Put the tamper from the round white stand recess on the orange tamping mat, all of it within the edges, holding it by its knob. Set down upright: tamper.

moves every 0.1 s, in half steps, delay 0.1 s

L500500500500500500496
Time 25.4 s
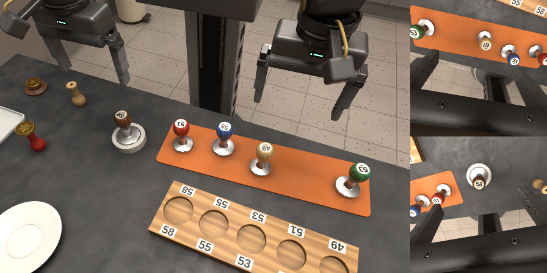C553 R452587349500600500405500531110e427495409 L537584327500600500405500531110e587505364

R496500501 L483506507498502501500
R491500504500502500500 L458514515498508501489
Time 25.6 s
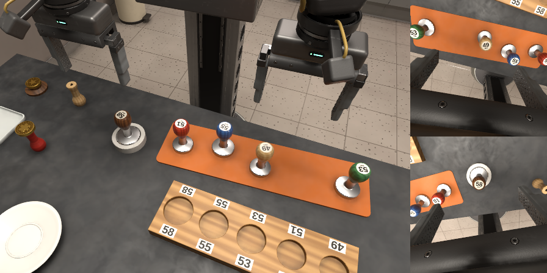C553 R452587349500600500405500531110e427495409 L537585327500600500405500531110e587505364

R481500507500506500500 L430520524496512501500
R470500510500510500500 L411526531497516503483
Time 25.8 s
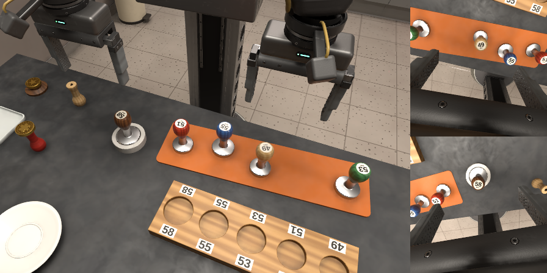C553 R451587350500600500406500533110e425495409 L530587330499600499407500536110e583506362

R456500513500512500500 L400528536495518504500e441502483
R448498516500516500500 L396528537495518504479e431500485
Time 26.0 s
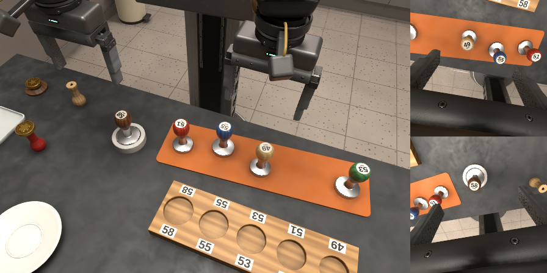C553 R448587351500600500407500536110e424494410 L523589332498600498408499540099e581506361

R443498519500518500500 L397526539495518504500e425502485
R436500524500520500500 L397524539495518504494e422506484
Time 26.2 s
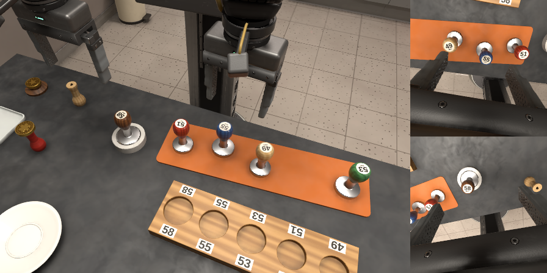C553 R441587353500600500410500543110e418493412 L510593337497600496412499547086e570507358

R434500522500520500500 L397526539495520504500e419508487
R434500522500520500500 L396526537493518505493e417510492
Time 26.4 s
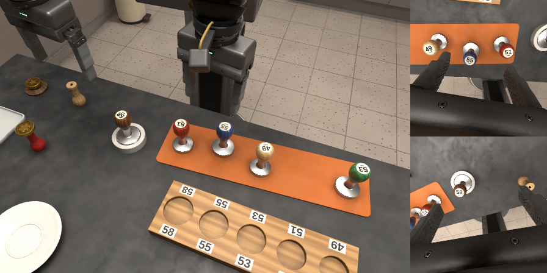C553 R434587355500600500413500549110e413493415 L499595341496600494415499553080e561507357

R435500522500520500500 L396530537493518505500e412512495
R440500522500518500500 L396528537495518504500e411514499
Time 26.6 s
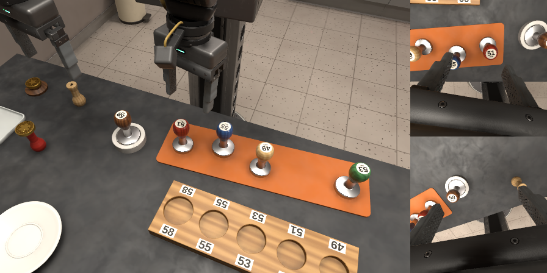C553 R427587357500600500417500555110e408492417 L489598345494599492419500558073e552508356

R447498519500516500500e452506515 L398532537495520504500e410518502
R454500514500514500500e451516511 L400536536495518504500e410522506
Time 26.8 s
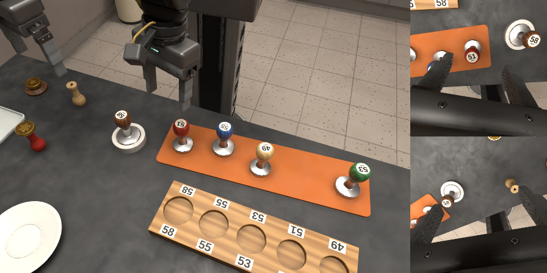C553 R422587359500600500420500560110e403493419 L478601348492599491423500564073e542510357

R467500509500512500500e462514507 L405540532495518504500e412526507
R477500507e480506504 L412544527495516504500e419532509
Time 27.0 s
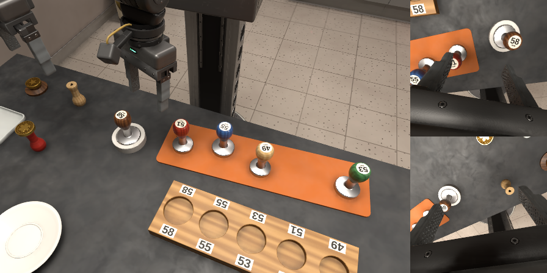C553 R418587360501600499423501563110e399494420 L468605352491599490427500568073e533513358

R489500504501504502500 L429544522495516504500e433532505
L447542517497512503500e448530504
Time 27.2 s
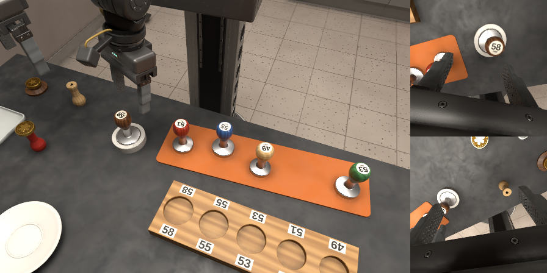C553 R416587361500600500423501564110e398494420 L462609354489599489430500571073e529514358

L467530509497508503500
hold
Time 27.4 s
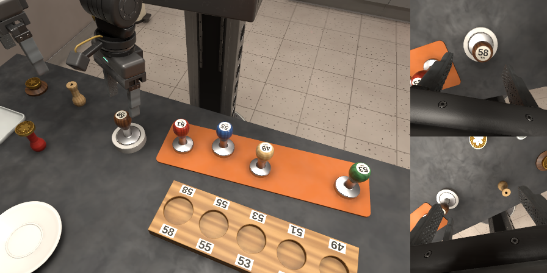C553 R416587361500600500424500565110e398494420 L457613355488599489433500574073e523518358

L498502501
hold
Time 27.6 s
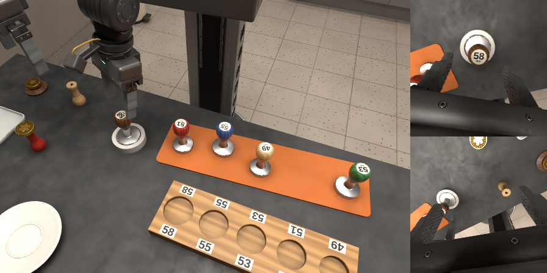C553 R416587361500600500424500565110e398494420 L456614355487598488433500575073e521519359

hold
L497526497
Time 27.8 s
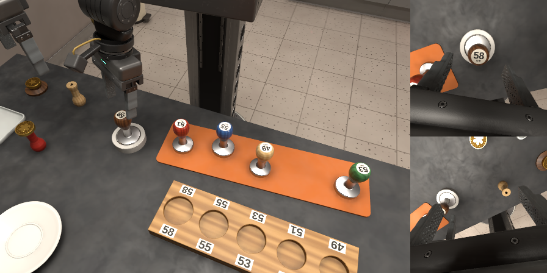C553 R416587361500600500424500565110e398494420 L456614355487598488433500575073e521519359

L491554495
L491570493
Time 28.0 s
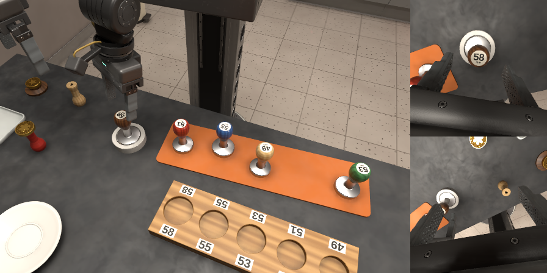C553 R416587361500600500424500565110e398494420 L456617355487598488433500575073e521520358

L490566491
L493552494e484534493
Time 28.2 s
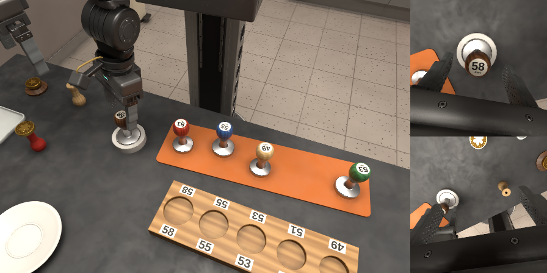C553 R416587361500600500424500565110e398494420 L454626354487598488433500575073e517528356

R501498502 L497536497e488522498
L499518498
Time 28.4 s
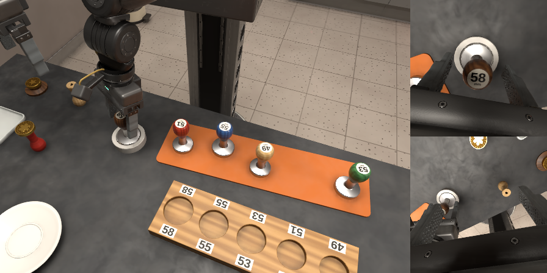C553 R416587361500600500424500565110e398494420 L454630354487598488433500575073e516530356

hold
hold
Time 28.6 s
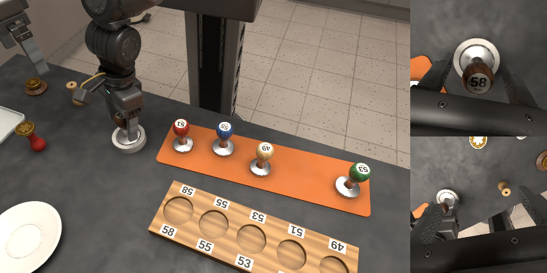C553 R416587361500600500424500565110e398494420 L454631354487598488433500575073e516531356

L500500500500500500460
L500500500500500500460
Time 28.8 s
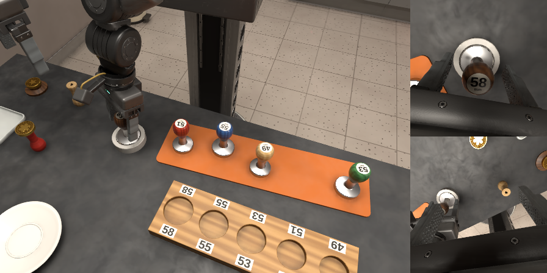C553 R416587361500600500424500565110e398494420 L454631354487598488433500575071e516531356

L500500500500500500460
L500500500500500500460
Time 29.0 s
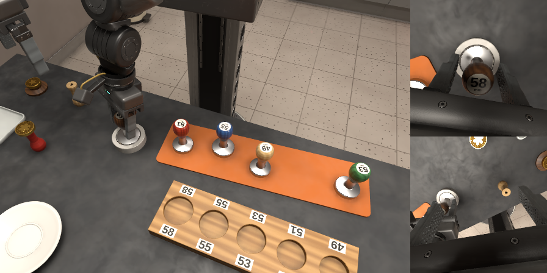C553 R416587361500600500424500565110e398494420 L454631354487598488433500575042e516531356

L500500500500500500460
hold
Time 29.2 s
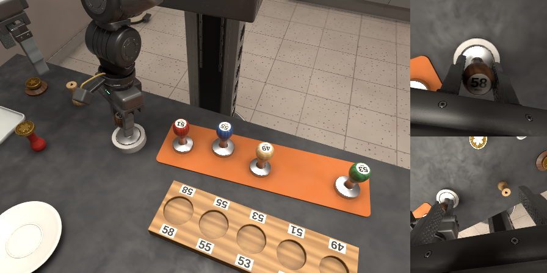C553 R416587361500600500424500565110e398494420 L454631354487598488433500575037e516531356

L500498500
L500486500
L500472500
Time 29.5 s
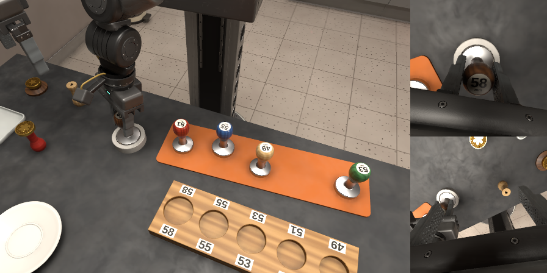C553 R416587361500600500424500565110e398494420 L454631353487598488433500575037e516531355

L501456502
L501448502
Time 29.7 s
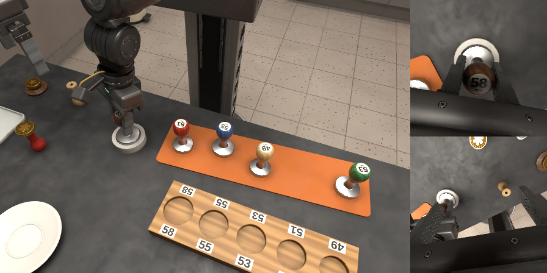C553 R416587361500600500424500565110e398494420 L454628353487598488433500575037e517528356

L501462502
L500482500
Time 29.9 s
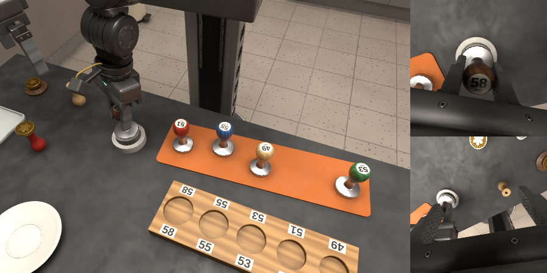C553 R416587361500600500424500565110e398494420 L454623354487598488433500575037e518525357

L500496500
hold
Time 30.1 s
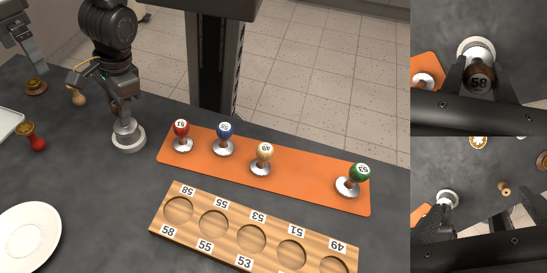C553 R416587361500600500424500565110e398494420 L454622354487598488433500575037e518525357

hold
L518490480
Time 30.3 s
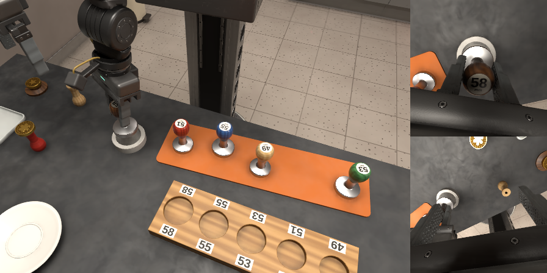C553 R416587361500600500424500565110e398494420 L454622353487598488433500575037e518525357

L538482455e542486485
L559478433e563482479
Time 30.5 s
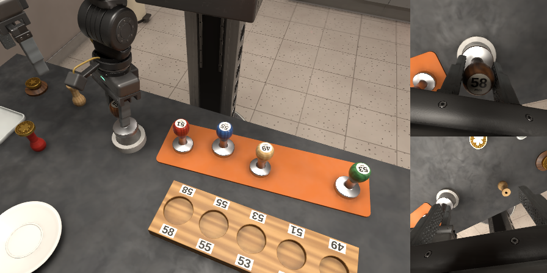C553 R416587361500600500424500565110e398494420 L455622353487598488434500575037e519525357

L574478427e573484477
L584480425e582486478
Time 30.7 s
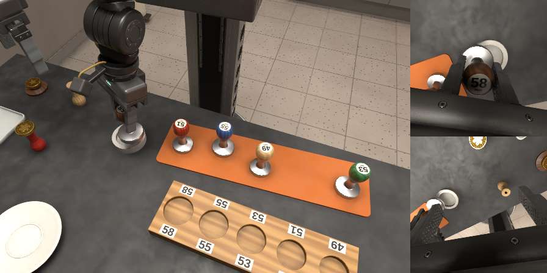C553 R416587361500600500424500565110e398494420 L462619344487598488433500575037e529523353

L586484431e583488482
L590486434e584492484
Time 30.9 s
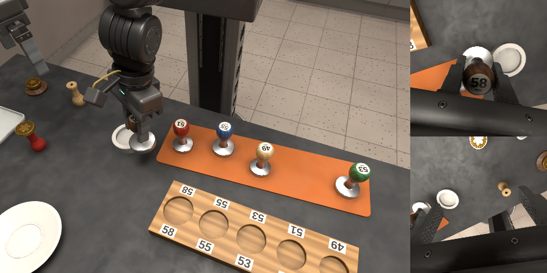C553 R416587361500600500424500565110e398494420 L468618338487598488433500575037e533522352

L592488435e584492488
L596490440
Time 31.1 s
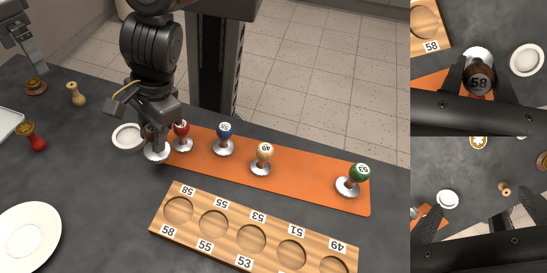C553 R416587361500600500424500565110e398494420 L480616330487598488434500575037e546521350

L601492444e594512486
L603492450
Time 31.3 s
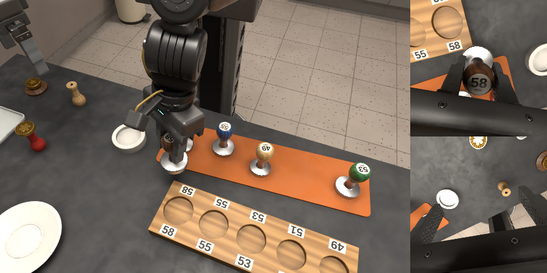C553 R416587361500600500424500565110e398494420 L490616323487598488434500575037e556522348

L605496456
L606498464
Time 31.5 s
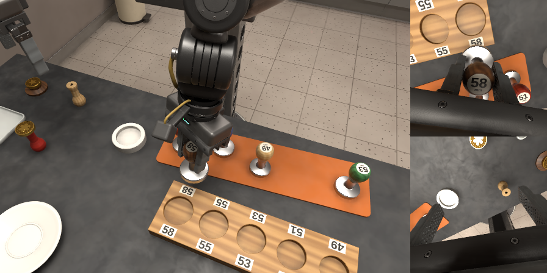C553 R416587361500600500424500565110e398494420 L498615320487598488434500575037e561523348

L609498471e597520506
L610500479
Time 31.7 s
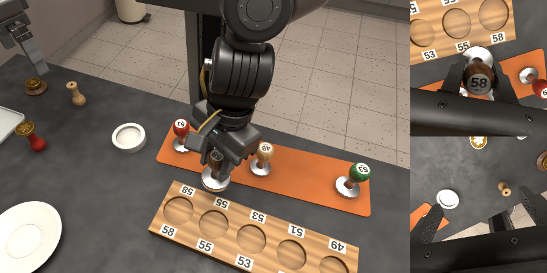C553 R416587361500600500424500565110e398494420 L508615316487598488433500575037e570524348

L612504489e601528515
L614508504e604528523
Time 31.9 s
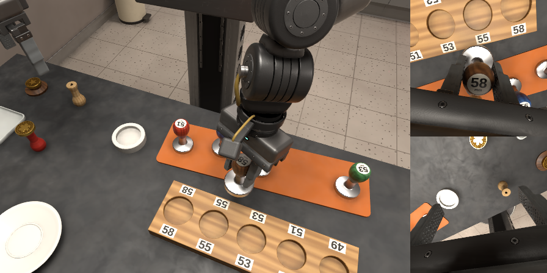C553 R416587361500600500424500565110e398494420 L522616313487598488434500575037e586527350

L610512521
L599518538
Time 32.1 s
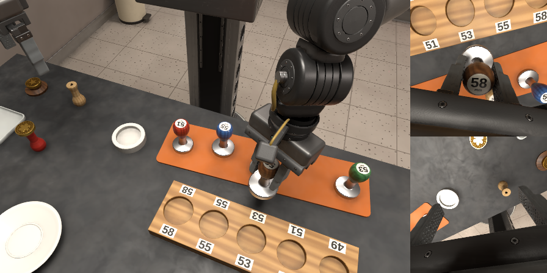C553 R416587361500600500424500565110e398494420 L534617313487598488433500575037e596530353

L588522553
L570528560
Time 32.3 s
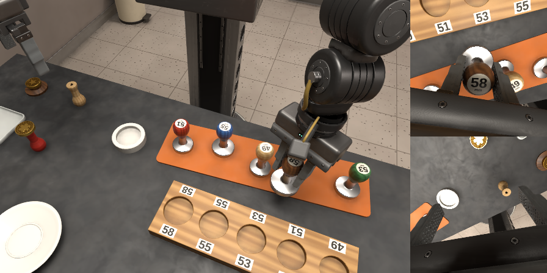C553 R417587361500600500424500565110e398494420 L544619318487598488433500575037e606533357

L552532559
L534536551
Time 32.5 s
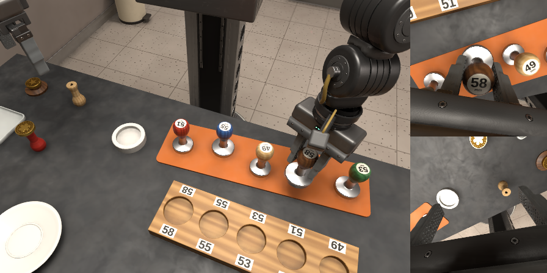C553 R417587361500600500424500565110e398494420 L551622324487598488433500575037e613536360

L522536543e530538511
L509534529
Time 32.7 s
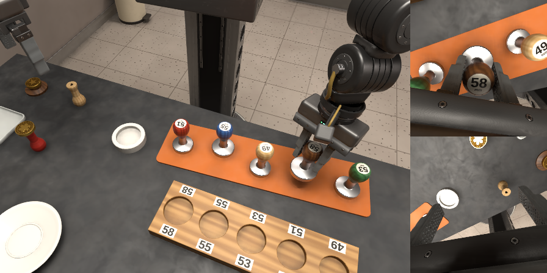C553 R417587361500600500424500565110e398494420 L554626329487598488433500575037e616540362

L504530516
L500522506
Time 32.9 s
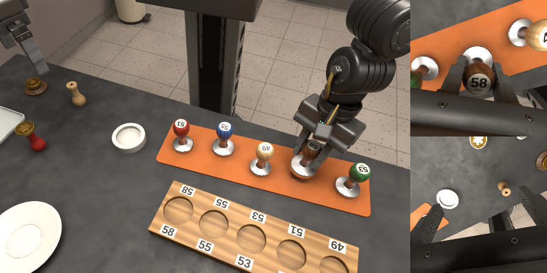C553 R416587361500600500424500565110e398494420 L555630331487598488433500575037e617543362

L501516504
L501508502
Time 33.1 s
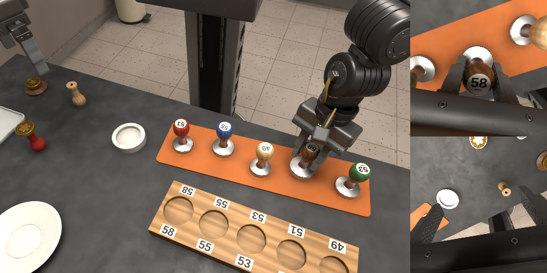C553 R416587361500600500424500565110e398494420 L555632332487598488433500575037e617544362

hold
hold
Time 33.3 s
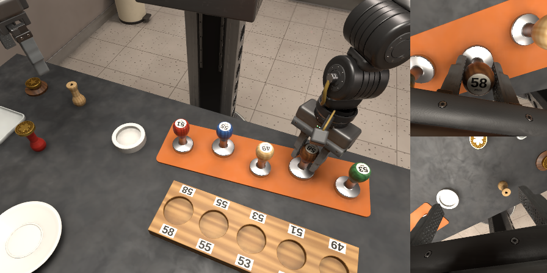C553 R416587361500600500424500565110e398494420 L555633332487598488433500575037e617544362

hold
L498502501500500500535
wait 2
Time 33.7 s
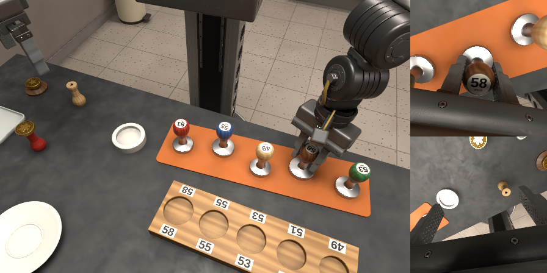C553 R416587361500600500424500565110e398494420 L555633332487598488433500575037e617544362

hold
L500500500
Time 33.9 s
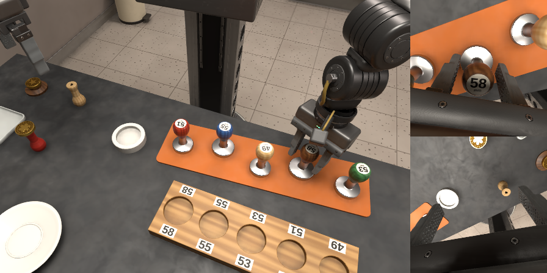C553 R416587361500600500424500565110e398494420 L555633332487598488433500575060e617544361

hold
L503482501
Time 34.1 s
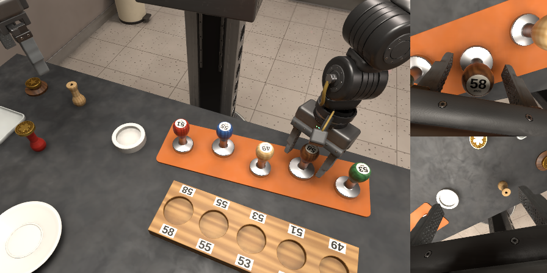C553 R416587361500600500424500565110e398494420 L555633332487598488433500575072e617544361

L503450503
L504416505
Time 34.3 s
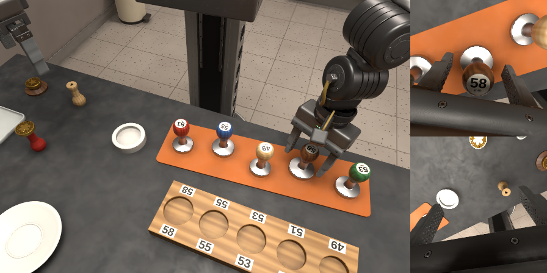C553 R416587361500600500424500565110e398494420 L555631332487598488433500575072e618542363

L507396506e509446527
L507390508
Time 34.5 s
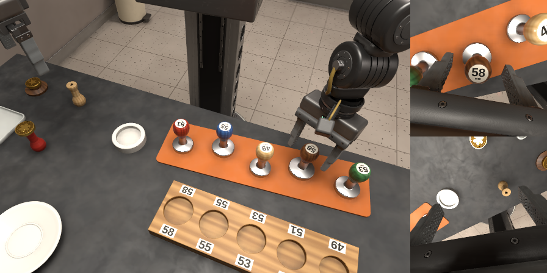C553 R416587361500600500424500565110e398494420 L556622332487598488433500575072e619537365

L507398508
L504424505e502458521
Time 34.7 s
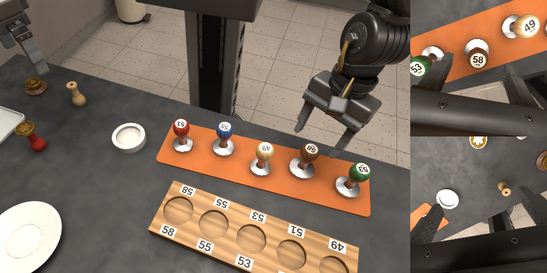C553 R416587361500600500424500565110e398494420 L557610333487598488433500575072e620532368

L503464501
hold
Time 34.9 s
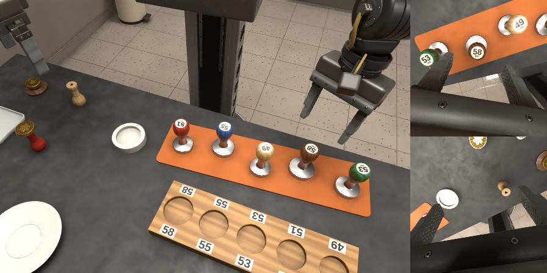C553 R416587361500600500424500565110e398494420 L557603334487598488433500575072e620529370

L500500500
hold
